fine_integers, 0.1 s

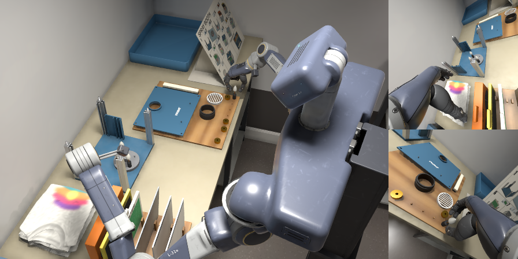R 465 -608 870, 0 0 -100, 98 21 0, 29, tips 15 25 124, 24 69 125, 7 69 126, -10 40 66, -21 39 59. L 571 187 1082, 0 0 -100, -77 63 0, 96, tips 15 12 123, 21 -106 124, 4 -106 125, -13 -107 122, -28 -104 102. Base. Camera -48 700 2055, 34 -61 -72, -88 -48 0
46549,-60840,87027,-19700,-24452,-3,2887,1510,2508,12445,2379,6861,12524,668,6927,12571,-1006,3986,6589,-2147,3936,5916,57099,18742,108195,13415,-28369,-19,9600,1502,1197,12309,2111,-10565,12424,398,-10618,12530,-1256,-10692,12154,-2815,-10436,10223,0,0,0

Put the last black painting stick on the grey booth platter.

46551,-60887,87049,-19710,-24454,-5,2268,1510,3007,12445,2379,6461,12524,668,6427,12571,-1009,3992,6569,-2121,3936,5916,57099,18742,108194,13413,-28367,-11,9600,1502,1195,12310,2112,-10563,12425,398,-10616,12531,-1257,-10692,12153,-2815,-10435,10223,0,1,1
